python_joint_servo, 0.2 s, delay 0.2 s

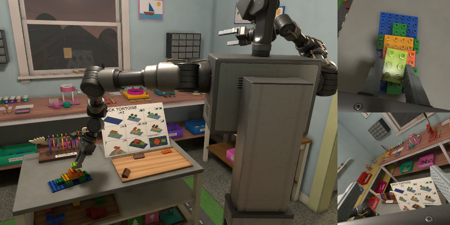R joints 99 24 -50 127 -65 -27 -21, 487 33 696, 55 82 -16, 71 -56 -43, 110. L joints 74 80 -123 79 -57 -19 34, 238 765 98, -24 42 -88, 87 50 0, 30. Torso joints 836. Base. Camera -878 341 738, 95 -2 -31, -1 -100 2
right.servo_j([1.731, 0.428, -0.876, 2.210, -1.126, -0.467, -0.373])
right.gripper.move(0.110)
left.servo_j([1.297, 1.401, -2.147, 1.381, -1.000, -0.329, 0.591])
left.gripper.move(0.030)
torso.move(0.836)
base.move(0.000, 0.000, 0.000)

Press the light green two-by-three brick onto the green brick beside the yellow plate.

right.servo_j([1.729, 0.428, -0.875, 2.209, -1.125, -0.467, -0.376])
left.servo_j([1.115, 1.344, -2.171, 1.025, -0.817, -0.072, 0.514])
left.gripper.move(0.000)
